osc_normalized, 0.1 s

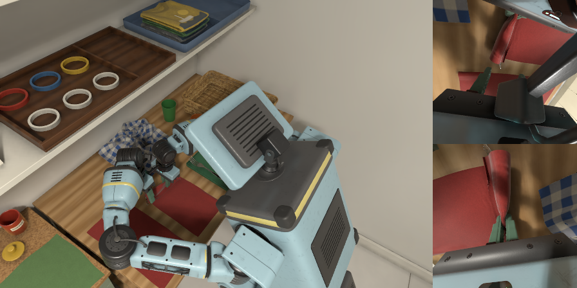R 523 66 826, 2 0 -100, 100 -1 2, 7. L 523 183 873, -20 0 -98, -98 0 20, 57. Base. Camera 11 573 1867, 33 -58 -74, -83 -56 7

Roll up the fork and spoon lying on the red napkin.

[-0.004, 0.003, 0.009, 0.007, -0.061, -0.005, 0.89, 0.000, 0.000, 0.000, 0.000, 0.000, 0.000, -0.04, 0.000, 0.000, 0.000]
